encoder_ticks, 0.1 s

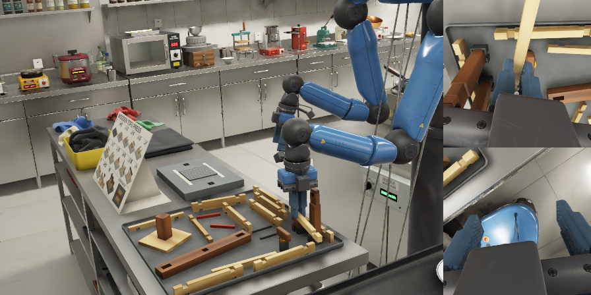R joints 20 -21 140 0 -104 -1, 325 -302 161, 24 -8 -97, -32 -95 0, 94. L joints -5 16 97 0 -112 88, 520 175 134, 0 0 -100, 99 -12 0, 11. Torso joints 794. Base. Camera 1108 1231 719, -33 -89 -31, -93 36 -7
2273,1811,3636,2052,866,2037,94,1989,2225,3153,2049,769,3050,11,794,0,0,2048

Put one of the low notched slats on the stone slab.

2288,1817,3628,2058,866,2025,94,1981,2229,3148,2046,769,3057,0,794,3,-10,2036
